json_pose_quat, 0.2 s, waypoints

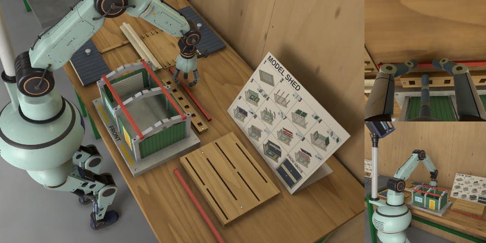R 519 -92 23, -5 -1 -100, -52 -85 3, 35, tips 0 -26 146, 22 13 146, -22 13 147. Base. Camera -35 -1023 1218, 30 51 -81, 87 -50 0
{"arm": {"position": [0.519, -0.092, 0.023], "rotation": [0.011, 0.962, -0.271, -0.023], "gripper": 0.035, "thumb": [0.000, -0.026, 0.146], "index": [0.022, 0.013, 0.146], "middle": [-0.022, 0.013, 0.147]}, "base": [0.000, 0.000, 0.000]}

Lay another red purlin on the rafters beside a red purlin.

{"arm": {"position": [0.519, -0.092, 0.007], "thumb": [0.000, -0.025, 0.146]}}
